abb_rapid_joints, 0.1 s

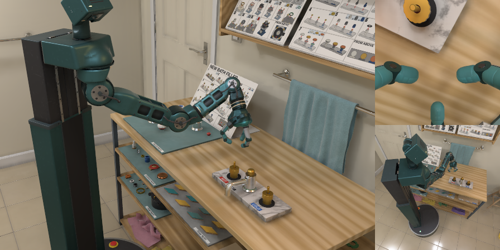R joints -50 56 67 -43 -110 -117, 490 373 130, 1 0 -100, -83 56 -1, 52, tips 0 -34 139, 30 17 140, -30 17 140. Torso joints 558. Base. Camera 1005 -1016 899, -43 79 -42, 87 48 1
MoveAbsJ [-49.7,55.7,66.8,-43.3,-110.3,-116.6], vmax, fine, tool0;
g_MoveTo 52.2;
Set_thumb [0.0,-34.2,139.4];
Set_index [29.8,17.2,140.0];
Set_middle [-29.9,17.3,139.7];
Set_torso [558.2];
Set_base [0.0,0.0,0.0];

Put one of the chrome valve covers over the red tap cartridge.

MoveAbsJ [-55.4,54.2,69.5,-42.1,-109.2,-119.9], vmax, fine, tool0;
g_MoveTo 53.0;
Set_thumb [0.0,-34.8,140.3];
Set_index [30.0,17.7,140.1];
Set_middle [-30.0,17.7,139.8];
